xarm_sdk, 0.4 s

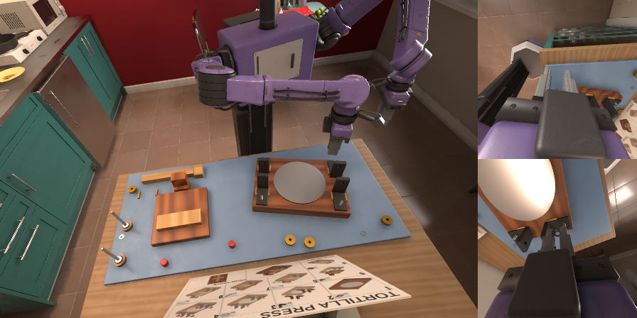R 485 -4 145, 1 -1 -100, -80 60 -1, 14. L 457 219 152, 1 0 -100, 85 -52 0, 26. Base. Camera 844 -440 709, -62 21 -76, 41 91 -9
right.set_servo_cartesian([484.8, -4.2, 145.2, -179.5, -0.1, -126.8])
right.set_gripper_position(125)
left.set_servo_cartesian([456.7, 218.8, 152.3, 179.7, -0.2, 58.7])
left.set_gripper_position(234)
base.move(0.0, 0.0, 0.0)

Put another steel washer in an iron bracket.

right.set_servo_cartesian([486.3, 23.9, 103.0, -179.9, 0.4, -121.8])
right.set_gripper_position(0)
left.set_servo_cartesian([456.6, 218.2, 152.5, 179.7, -0.2, 58.7])
